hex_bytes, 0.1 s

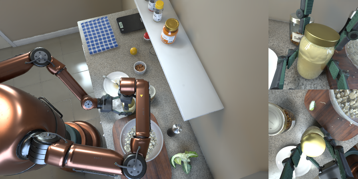R -29 1016 316, 0 100 1, -24 1 -97, 71. L -30 1097 315, 91 41 5, 5 0 -100, 86. Camera 1156, 1 93 36, 100 -1 0

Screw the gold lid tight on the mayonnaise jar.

8008008008008008008D0800800800800800800717
